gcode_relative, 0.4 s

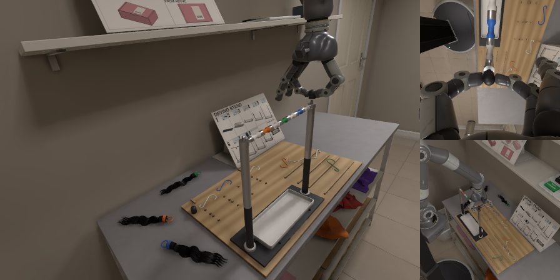R 390 -178 396, 0 0 -100, 94 -33 0, 17, tips 0 -23 157, 30 94 177, 0 17 160, -30 94 176. Base. Camera 314 541 588, 49 -76 -42, -86 -49 -12

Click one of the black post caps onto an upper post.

G91 G1 X0.3 Y-0.1 Z-8.2 A0.0 B0.0 C0.0 S1.9
M100 (middle) 0.0 -1.2 -1.2
